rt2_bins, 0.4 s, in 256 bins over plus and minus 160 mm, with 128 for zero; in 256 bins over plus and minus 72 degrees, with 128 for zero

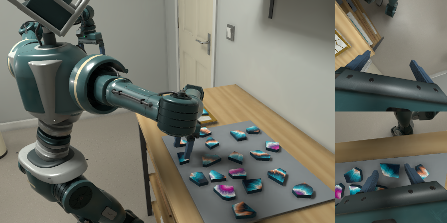R 231 -375 50, -18 10 -98, 45 89 1, 72. L 353 254 258, 0 0 -100, -23 97 0, 110. Base. Camera -420 -891 619, 67 59 -45, 65 -76 -4

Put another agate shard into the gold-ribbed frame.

0 127 127 123 128 128 128 88 128 128 128 128 128 128 0 128 128 128
